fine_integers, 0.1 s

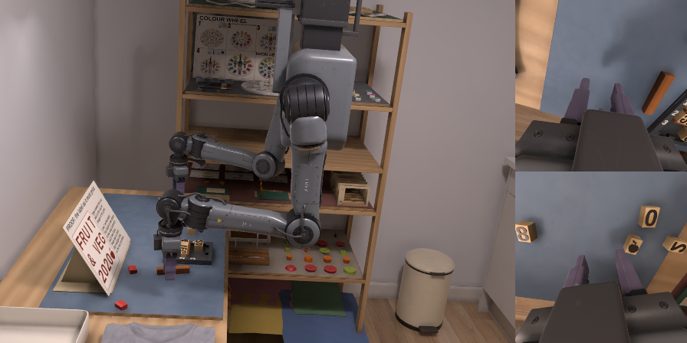R 443 -372 78, 0 1 -100, 43 -90 -1, 42. L 376 233 87, 0 0 -100, 27 -96 0, 34. Base. Camera 158 1669 920, -1 -94 -33, -100 -2 8
44347,-37190,7763,-30532,-6853,5,4186,37640,23253,8729,31112,4301,38,3400,0,0,0

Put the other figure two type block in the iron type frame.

46407,-42994,7643,-31182,-3631,18,4186,37624,23246,8719,31115,4303,23,3400,-14,16,0
